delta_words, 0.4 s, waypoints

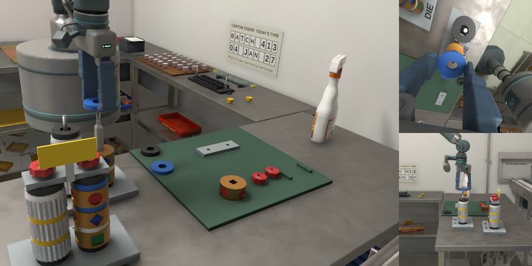R -210 257 735, -7 99 7, -67 -10 74, 55. Camera 477, 3 41 91, 100 -7 0

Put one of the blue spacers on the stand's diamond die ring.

R left 1 down 49 tipaway 0 close 15
